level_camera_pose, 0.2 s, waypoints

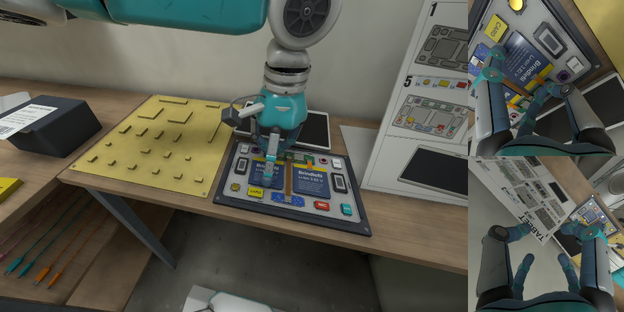R 259 -123 234, 27 96 4, -94 26 23, 60, tips 0 -37 123, 36 0 123, 0 36 123, -36 0 123. L 72 236 247, 1 100 2, -97 1 24, 0, tips 0 5 123, 75 0 122, 0 -5 123, -75 0 122. Base. Head 13 46. Camera 259, 0 72 70, 100 0 0
R565469308527596504406526523060t500500500i500500500m500500500r500500500 L518559312501600502403501524000t500500500i500500500m500500500r500500500 B500500500 E500500

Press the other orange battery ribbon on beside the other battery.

L517564312501600501403501523000t500493496m500512494 E499499
